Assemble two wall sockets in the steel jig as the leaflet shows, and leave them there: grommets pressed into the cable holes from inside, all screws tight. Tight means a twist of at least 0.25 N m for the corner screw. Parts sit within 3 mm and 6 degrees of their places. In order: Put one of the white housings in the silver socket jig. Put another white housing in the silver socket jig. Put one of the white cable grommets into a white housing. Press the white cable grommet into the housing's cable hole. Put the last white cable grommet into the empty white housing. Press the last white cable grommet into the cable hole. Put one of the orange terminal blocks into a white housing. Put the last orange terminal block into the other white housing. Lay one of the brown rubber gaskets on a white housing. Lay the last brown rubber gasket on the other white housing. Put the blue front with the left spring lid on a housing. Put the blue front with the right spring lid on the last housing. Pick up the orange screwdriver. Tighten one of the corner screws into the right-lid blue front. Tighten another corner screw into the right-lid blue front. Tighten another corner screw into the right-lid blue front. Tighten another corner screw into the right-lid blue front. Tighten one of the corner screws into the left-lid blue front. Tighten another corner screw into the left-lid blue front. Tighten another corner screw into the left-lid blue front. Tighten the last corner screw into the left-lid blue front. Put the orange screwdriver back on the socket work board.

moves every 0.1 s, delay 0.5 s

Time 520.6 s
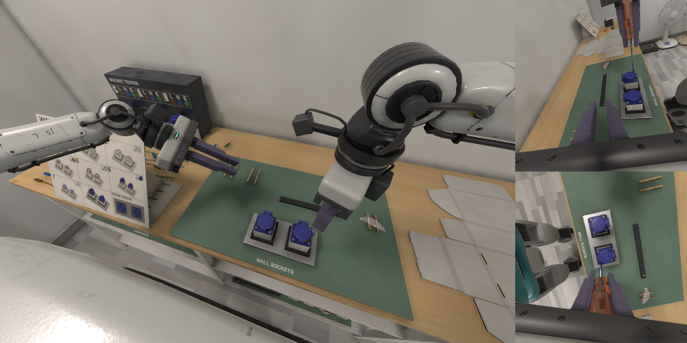C547 R535584292500600500554500584025e606522266 L488584331583555500487519403020e375545282

R500500500500440500500
R500500500500441500500
R499500500500441500500
R499500500500441500500e499502501
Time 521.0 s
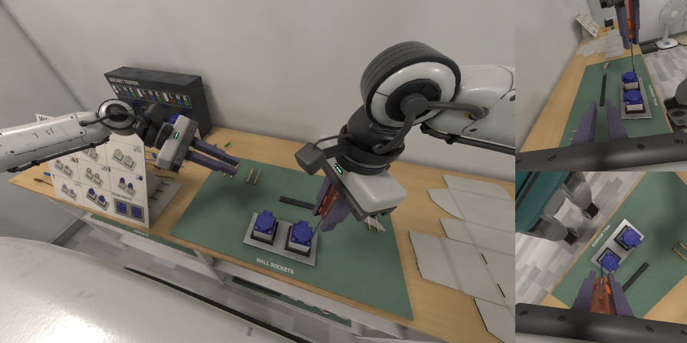C547 R535584292500600500467500594025e606526266 L488584331584555500487519403020e375545282

R500500500500440500500
R500500500500444500500
R500504500500466500500
R500507500501492500500
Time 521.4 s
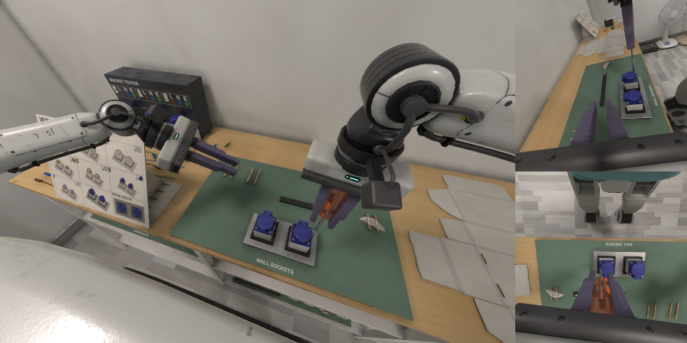C547 R535584292500600500406500533025e605529267 L488584331584555500487519403020e375545282

R500506500501523499500
R501507500500548500500
R501507500500558501500
R501507499501561501500
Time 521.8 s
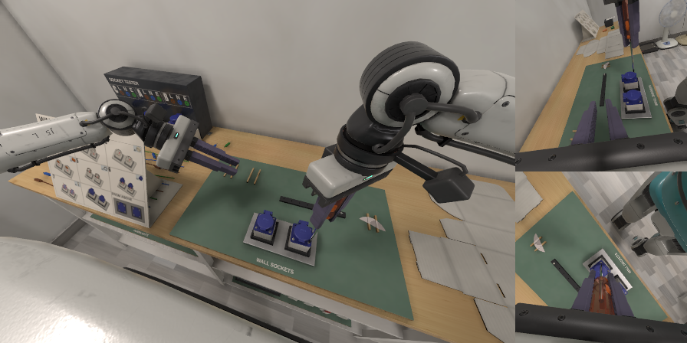C547 R535584292500600500414500448025e605531268 L488584331584555500487519403020e375545282

R501507499501562501500
R501507499500562501500e503496497
R501507500500561501500e505494496
R501507500500561501500
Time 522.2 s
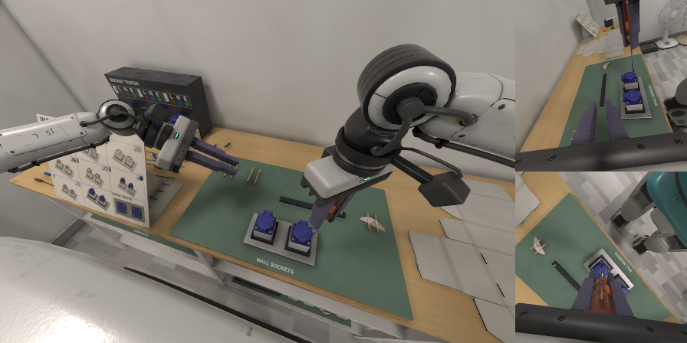C547 R535584293500600500404500471025e605531268 L488584331584555500487519403020e375545282

R501507500500562501500
R501507500500562501500
R501507499500562501500
R500507499500562501500
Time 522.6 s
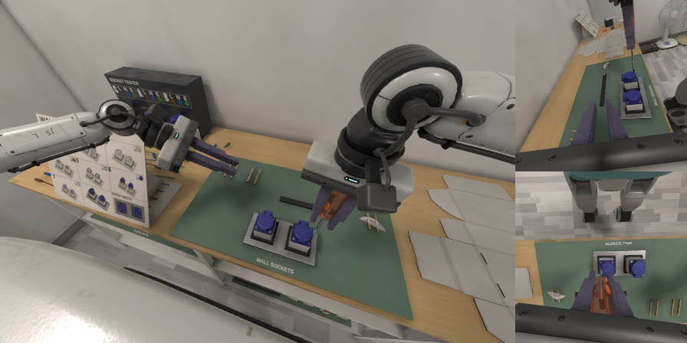C547 R536584292500600501418500557025e606529267 L488584331584555500487519403020e375545282

R500507500500562501500
R500507500500561501500e502494497
R500507500500561501500e502494497
R500507500500562501500e502494497
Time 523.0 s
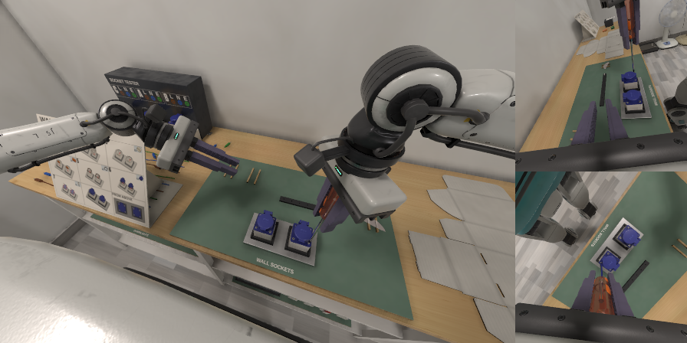C547 R536584292500600501493499600025e606526267 L488584331584555500487519403020e375545282

R500507500500562501500e502494497
R500507500500562501500e502494497
R500507500500562501500
R500507500500561501500
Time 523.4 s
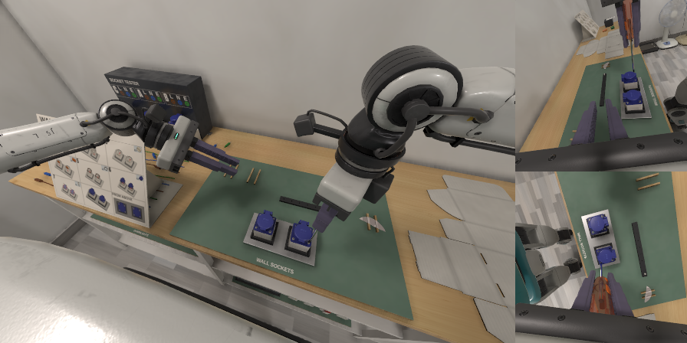C547 R536584292500600501573500568025e606523266 L488584331584555500487519403020e375545282

R500507500500561501500
R500507501500558501500
R500507501500537500500
R500507500500514500500
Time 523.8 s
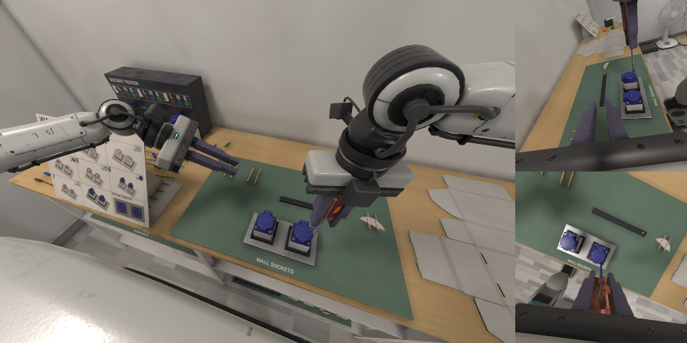C547 R536584292500600501599501484025e606519265 L488584331584555500487519403020e375545282

R501507500
hold
hold
R500503501500502500500
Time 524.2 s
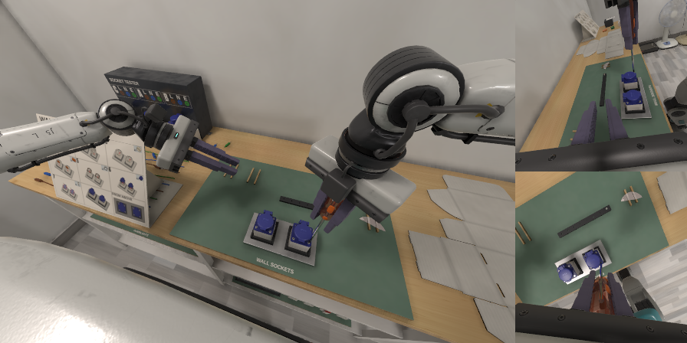C547 R535584292500600501551501414025e606516264 L488584331584555500487519403020e375545282

R500500501499498500500
R500499501499477500500
R500499500500454500500
R500500500500443500500e501507502
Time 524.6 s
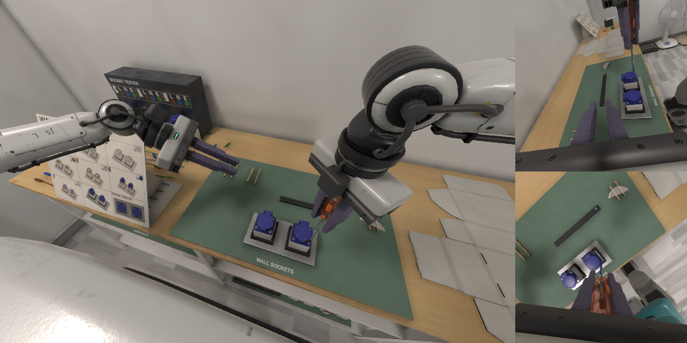C547 R535584292500600501542501409025e606515264 L488584331584555500487519403020e375545282

R500500500500441500500
R500500500500440500500
R500500500501440500500
R501500500500441500500
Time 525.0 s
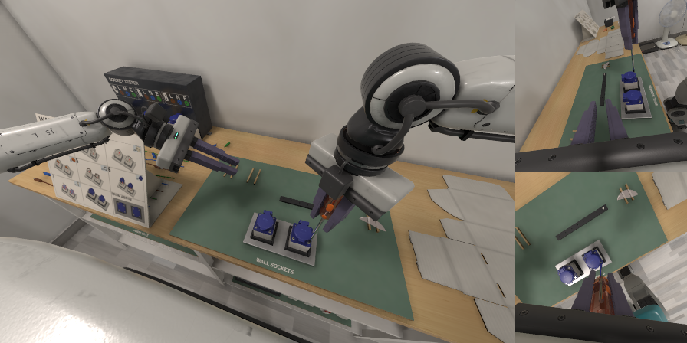C547 R535584292500600500562500422025e605516264 L488584331584555500487519403020e375545282

R501499500500441500500
R500500500500440501500
R500500500500440500500e500505501
R500500501500441500500
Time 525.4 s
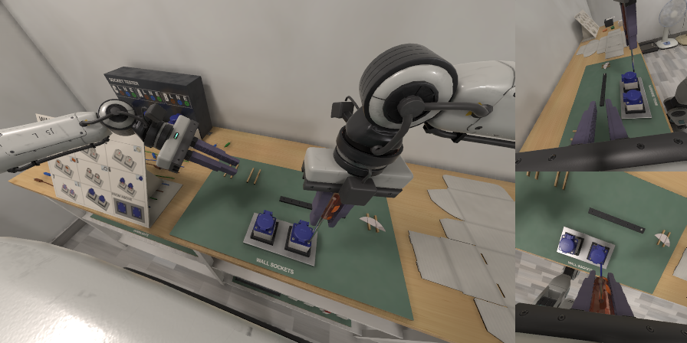C547 R535584292500600500600500500025e605520265 L488584331584555500487519403020e375545282

R500500501500441500500
R500500500500441500500
R500500500500440500500
R500500500500440500500
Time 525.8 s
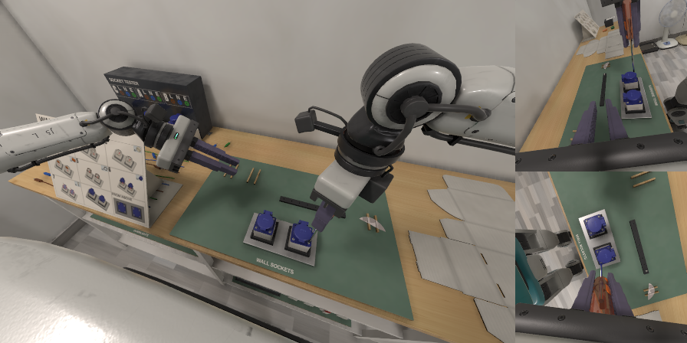C547 R535584292500600500562500578025e606524266 L488584331584555500487519403020e375545282

R500500501500441500500e500505501
R500500500500441500500
R500500500500441500500
R499500500500440500500e499495500
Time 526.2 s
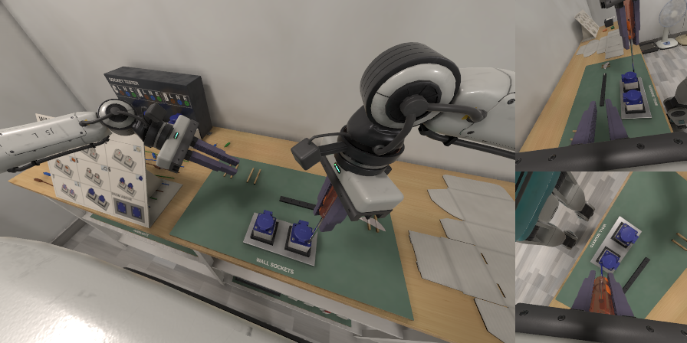C547 R535584292500600500478500598025e605527267 L488584331584555500487519403020e375545282

R499500500500440500500e500491499
R500499500500441500500
R500500500500445500500
R500504500500465500500
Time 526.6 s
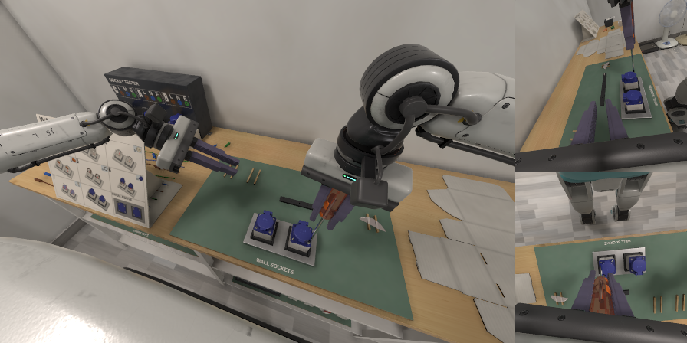C547 R536584292500600500410500544025e605530267 L488584331584555500487519403020e375545282

R500507500500492500500
R500506500500523500500
R500506500500547500500e502495498
R501507500501559500500
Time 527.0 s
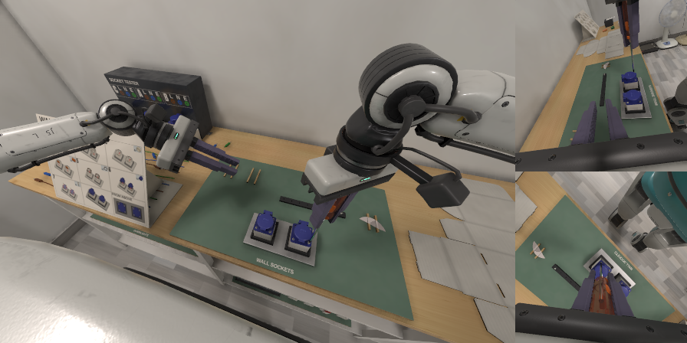C547 R535584292500600500410500457025e605529267 L488584331584555500487519403020e375545282

R501507499501561501500
R501507499501561501500
R501507499500562501500
R501507500500562501500
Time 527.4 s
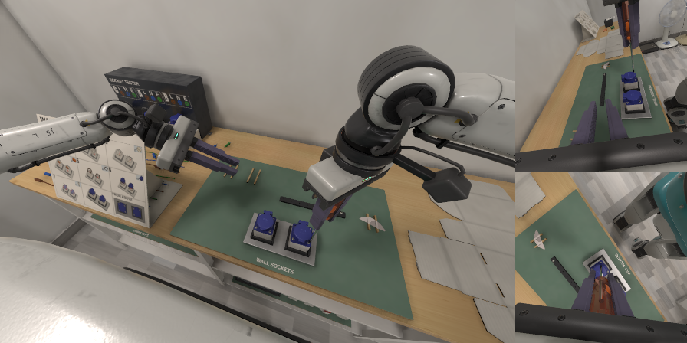C547 R535585293500600500408500461025e605531268 L488584331584555500487519403020e375545282

R501507500500562501500
R501507500500562501500e502493497
R500507500500562501500
R500507499500561501500
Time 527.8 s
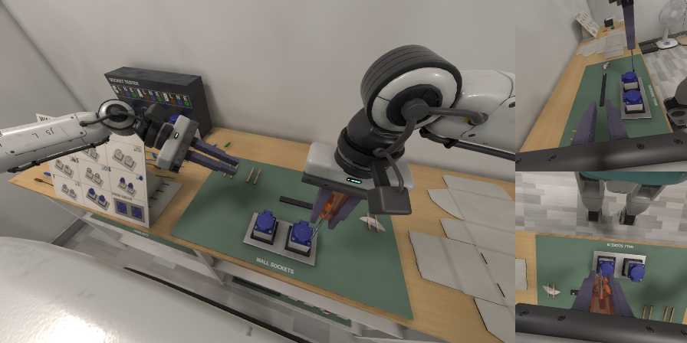C547 R536584292500600501411500546025e606527267 L488584331584555500487519403020e375545282

R500507499500561501500
R500507500500562501500
R500507500500562501500
R500507500500562501500
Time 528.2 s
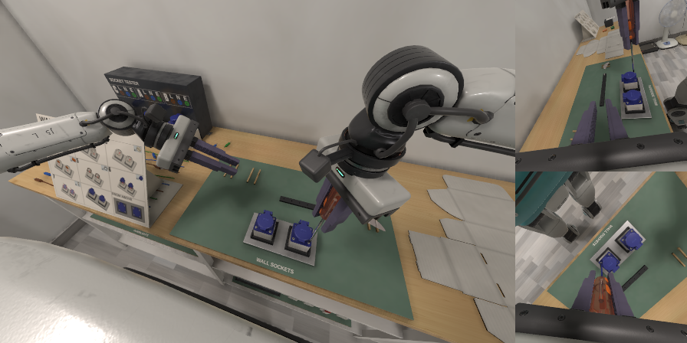C547 R536584292500600501482499598025e606525266 L488584331584555500487519403020e375545282

R500507500500561501500e501492497
R500507500500561501500e501491497
R500507500500562501500e501492497
R500507500500562501500
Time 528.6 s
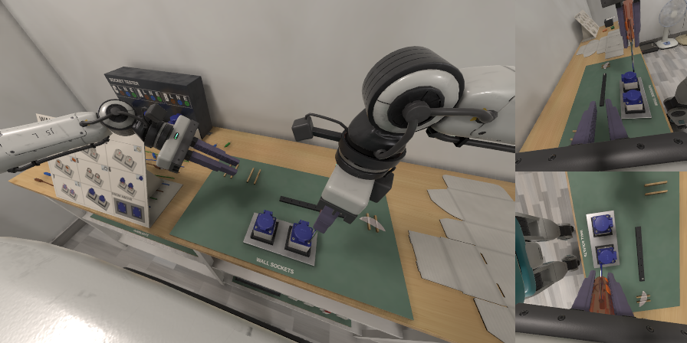C547 R536584292500600501566499575025e606522265 L488584331584555500487519403020e375545282

R500507500500562501500
R500507500500562501500
R500507500500557501500
R500507500500537501500
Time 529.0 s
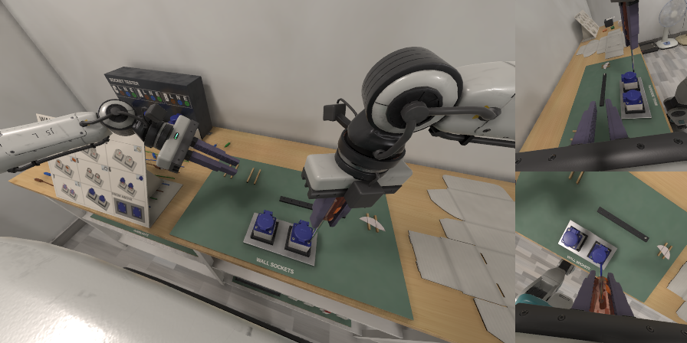C547 R536585292500600501600500496025e606518264 L488584331584555500487519403020e375545282

hold
R501507500
hold
hold
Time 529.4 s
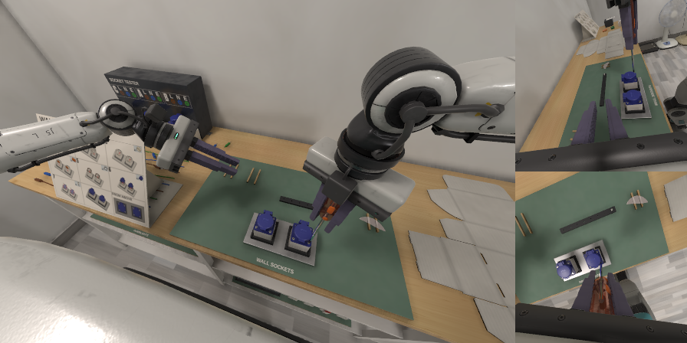C547 R535585292500600501559501420025e605514264 L488584331584555500487519403020e375545282

R500503501
R500500502499498500500
R500499501499477500500
R500499500500454500500
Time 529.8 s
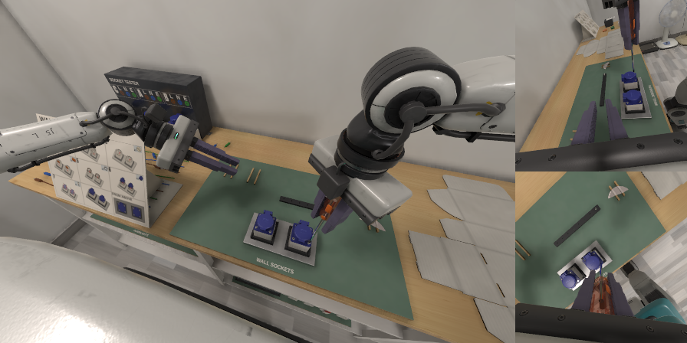C547 R535585292500600501542501409025e605512263 L488584331584555500487519403020e375545282

R500500500500443500500
R500500500500440500500e501507502
R500500500500440500500
R500500500501441500500
R501500500500441500500
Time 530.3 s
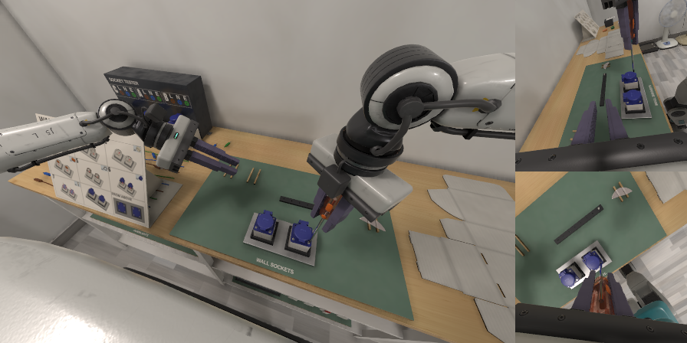C547 R535584292500600500554500416025e605513263 L488584331584555500487519403020e375545282

R501500500500441500500
R500500500500441500500
R500500500500440500500
R500500500500440500500e501507501
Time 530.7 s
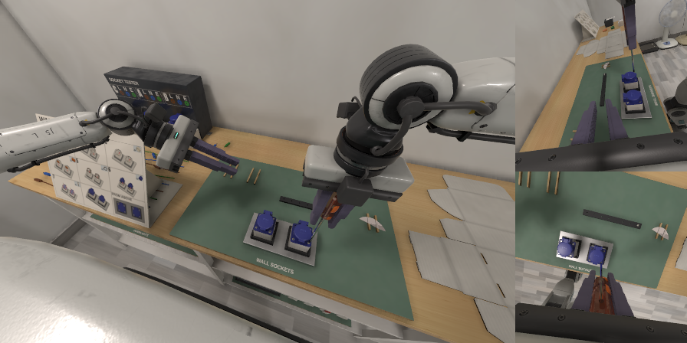C547 R535584292500600500599500489025e605517265 L488584331584555500487519403020e375545282

R500500501500441500500
R500500500500441500500
R500500500499440500500
R500500500500440500500e500505501
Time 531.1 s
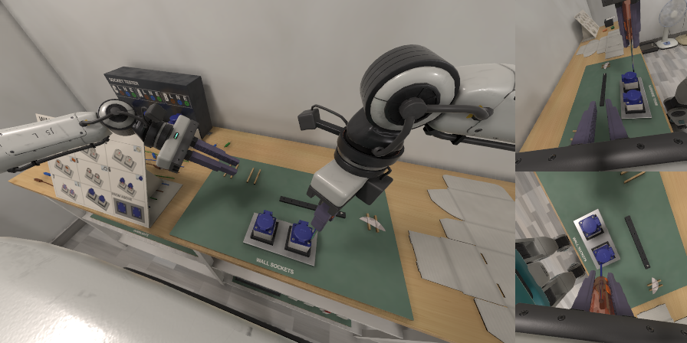C547 R535584292500600500571500570025e606522266 L488584331584555500487519403020e375545282

R500500501500441500500
R500499500500441500500
R500500500500440500500
R499500500500440500500
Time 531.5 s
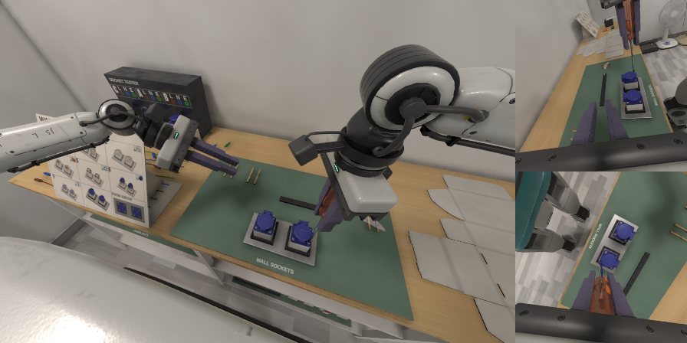C547 R535584292500600500489500599025e606526266 L488584331584555500487519403020e375545282

R499500500500441499500
R499500500500441500500
R500501500500444500500e501504500
R500504500500465500500
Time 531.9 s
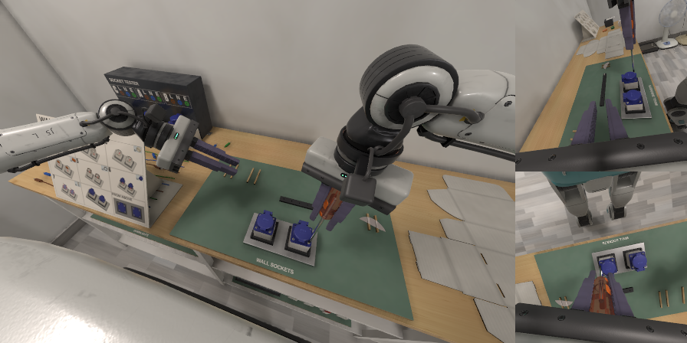C547 R536584292500600500415500553025e605529267 L488584331584555500487519403020e375545282

R500506500500492500500
R500506500500523500500
R501507500500548500500
R501507499501559501500
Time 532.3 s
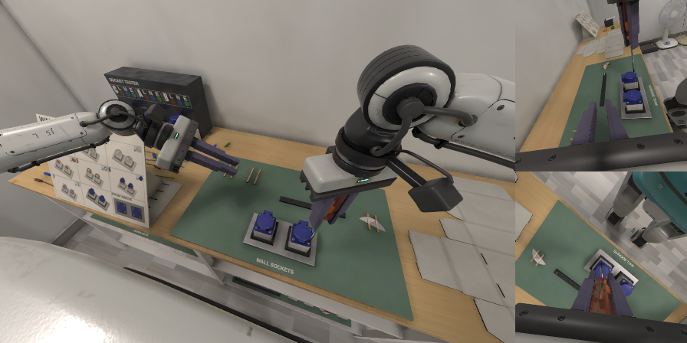C547 R535584292500600500406500467025e605532268 L488584331584555500487519403020e375545282

R501507499501561501500
R501507499500561501500e505496496
R501507500500562501500
R501507499500562501500
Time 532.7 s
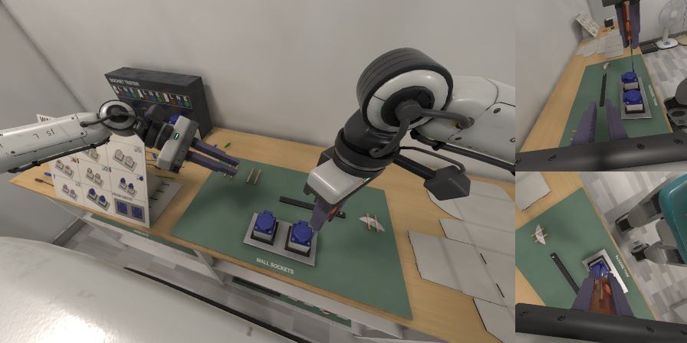C547 R535585293500600500412500452025e605532268 L488584331584555500487519403020e375545282

R501507499500562501500
R501507499500562501500
R501507500500562501500
R501507500500562501500
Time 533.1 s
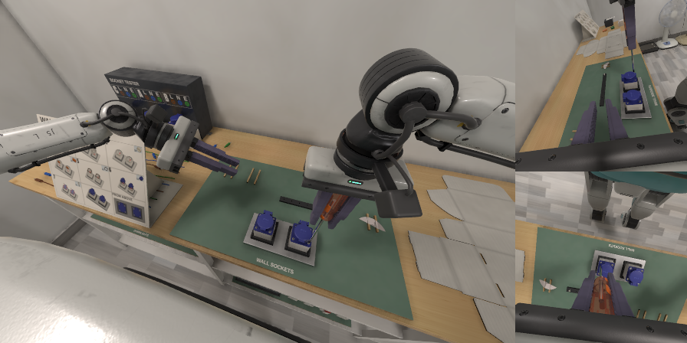C547 R536585292500600501407500536025e606530267 L488584331584555500487519403020e375545282

R500507500500562501500e503494497
R500507500500561501500
R500507500500561501500
R500507500500562501500
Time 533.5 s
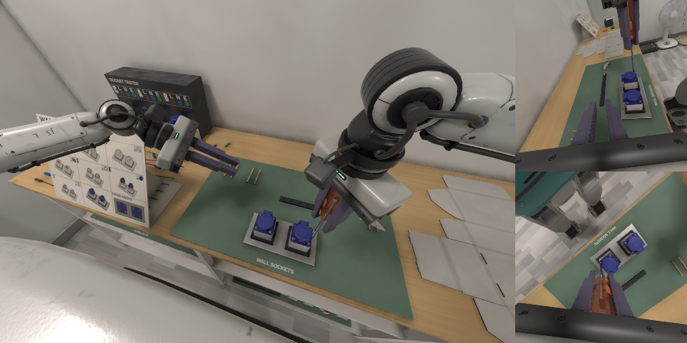C547 R536585292500600501471499596025e606528267 L488584331584555500487519403020e375545282

R500507500500562501500
R500507500500562501500
R500507500500562501500e502493497
R500507500500562501500e501491497
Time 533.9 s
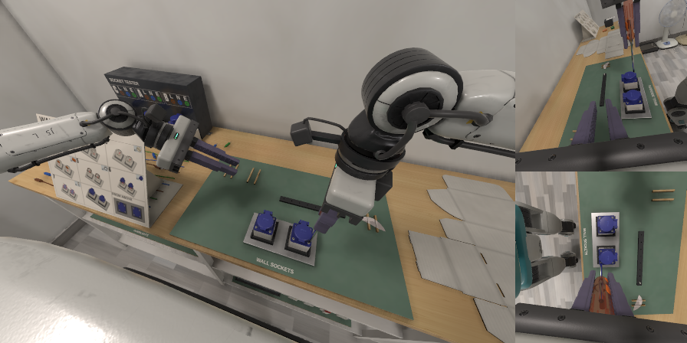C547 R536585292500600501556499583025e606524266 L488584331584555500487519403020e375545282

R500507500500561501500
R500507500500561501500
R500507501500558501500
R500507500500537501500
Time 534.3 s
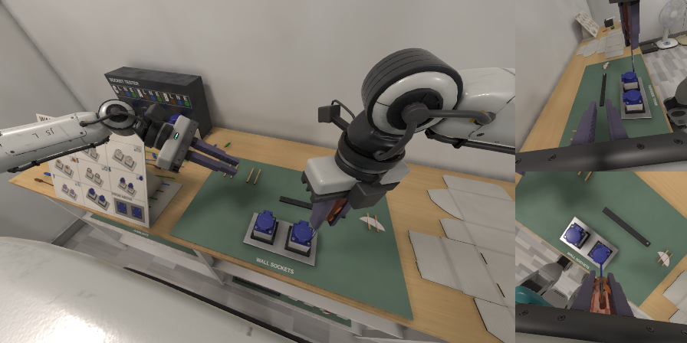C547 R536585292500600501600500507025e606522265 L488584331584555500487519403020e375545282

R501507500500514501500
hold
hold
R500503501500502500500
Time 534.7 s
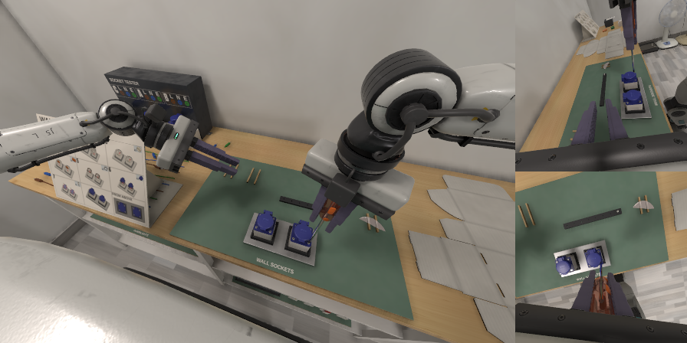C547 R535585292500600501568501426025e606518264 L488584331584555500487519403020e375545282

R499500502499498500500
R500499501499477500500
R500499500500454500500
R500500500500443500500
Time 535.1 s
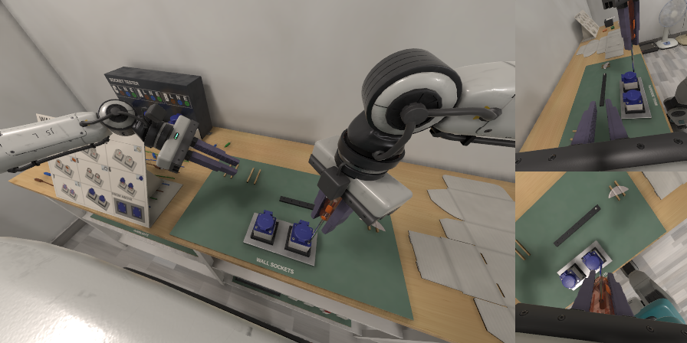C547 R535585292500600501542501409025e606516264 L488584331584555500487519403020e375545282

R500500500500441500500
R500500500500440500500e501506501
R501500500500440500500
R500500500500441500500
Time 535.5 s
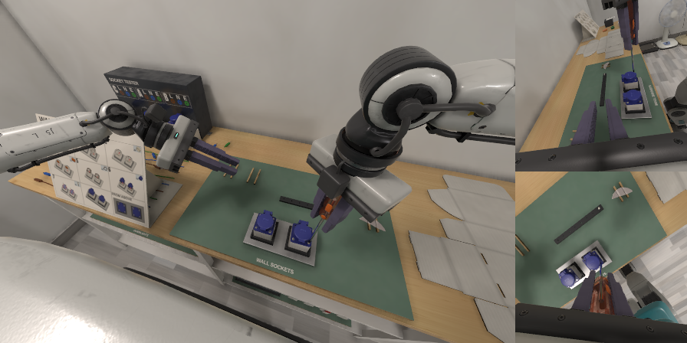C547 R535585292500600500554500416025e605517264 L488584331584555500487519403020e375545282

R500500500500441500500
R500500500500440500500
R500500500500440501500
R500500500500441500500
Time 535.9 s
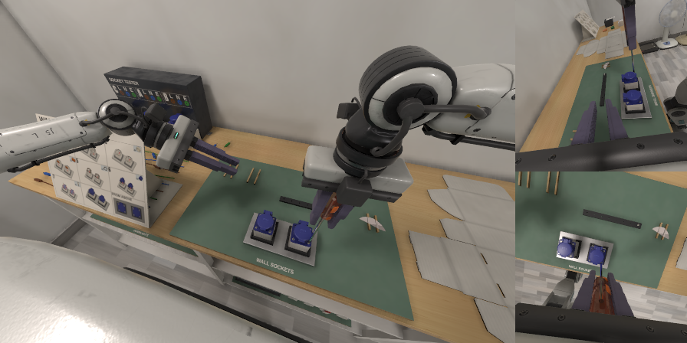C547 R535585292500600500599500488025e606521265 L488584331584555500487519403020e375545282

R500500500500441500500e500504501
R500500500500441500500
R500500501500441500500
R500500501500440500500
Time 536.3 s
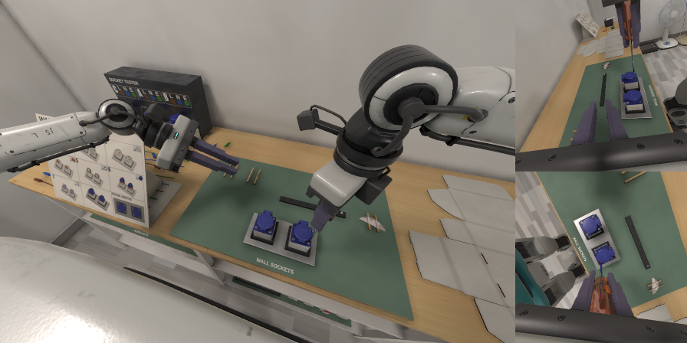C547 R535584292500600500571500571025e605525266 L488584331584555500487519403020e375545282

R500500500500440500500
R500500500500441500500
R500500500500441500500e499504501
R500500500500440500500e500492499
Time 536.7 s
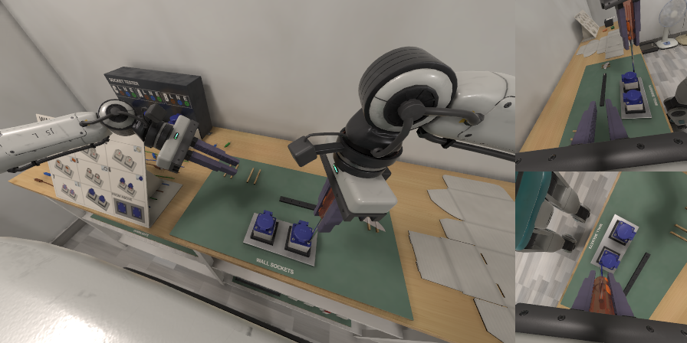C547 R535585292500600500489500599025e606528267 L488584331584555500487519403020e375545282

R500500500500440499500
R499499500500441500500e498498501
R499500500500445500500
R500504500500465500500
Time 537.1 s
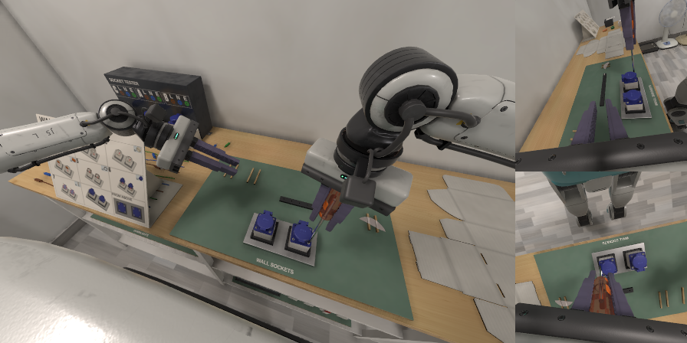C547 R535585292500600500415500553025e605531268 L488584331584555500487519403020e375545282

R500507500500492500500
R500506500500523500500
R501506500500547500500
R501507499500558501500
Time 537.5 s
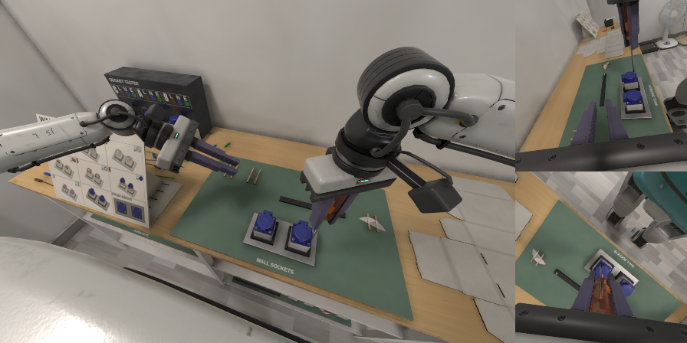C547 R535585292500600500406500467025e605530268 L488584331584555500487519403020e375545282

R501507499501562501500
R501507499501562501500e504494496
R501507499500562501500
R501507500500562501500
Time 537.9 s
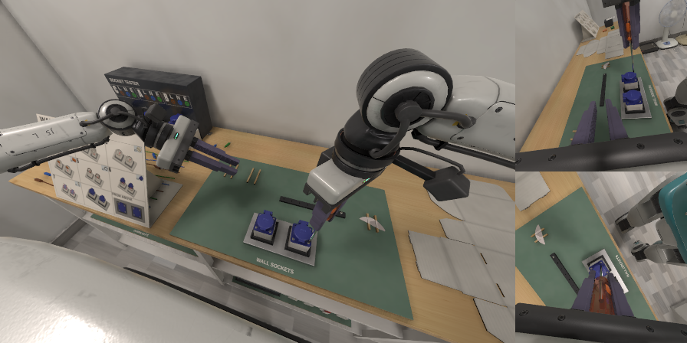C547 R535585293500600500412500452025e605531268 L488584331584555500487519403020e375545282

R501507499500561501500
R501507500500561501500
R501507500500562501500
R501507500500562501500
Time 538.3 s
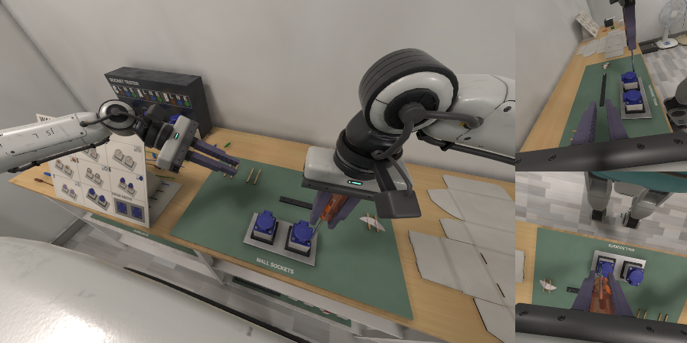C547 R536585292500600501407500536025e606528267 L488584331584555500487519403020e375545282

R500507499500562501500e503494497
R500507500500562501500e502493497
R500507500500562501500e503495497
R500507500500562501500e503495497
